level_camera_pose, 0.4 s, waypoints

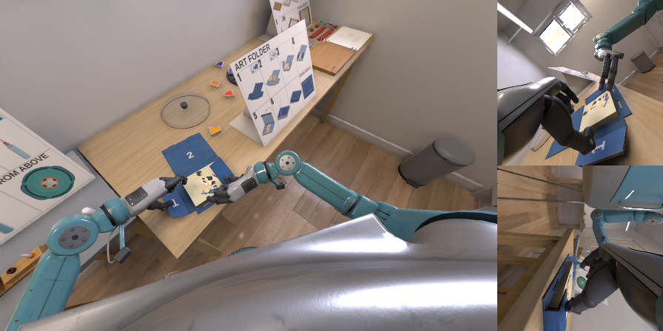R -91 490 208, -75 59 30, -53 -26 -81, 49, tips 7 3 124, 15 91 125, 6 44 74. L -206 465 186, 32 87 38, -57 50 -65, 38, tips 15 -10 113, 15 -82 114, 6 -44 75. Base. Camera 527, 0 86 51, 100 0 0
R477623302425559530447474419049t500500500i500500500m500500500 L448616297532587538443550435038t500500500i500500500m500500500 B500500500

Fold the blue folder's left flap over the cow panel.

R477625302425560528447471420056t527494499 L442624290534587537443550435037t500499501m500499500
